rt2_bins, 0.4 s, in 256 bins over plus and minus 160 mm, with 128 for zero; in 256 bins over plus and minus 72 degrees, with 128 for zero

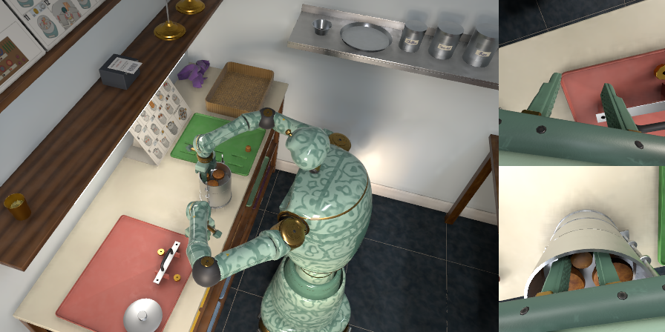R 569 20 122, 0 1 -100, 14 -99 -1, 29. L 420 298 91, 0 1 -100, 31 95 1, 54. Base. Camera -116 998 1556, 29 -59 -75, -88 -47 4

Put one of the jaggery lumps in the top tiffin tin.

0 128 128 128 128 128 127 152 128 128 128 128 128 128 130 128 128 128
